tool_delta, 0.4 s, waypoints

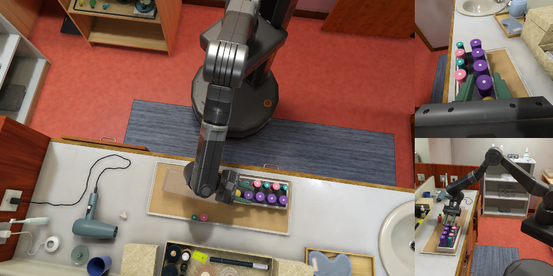R 143 977 65, 81 53 -24, -28 -1 -96, 37. Camera 1073, 0 96 27, 100 0 0

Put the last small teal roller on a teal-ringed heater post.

R512524455498499502492
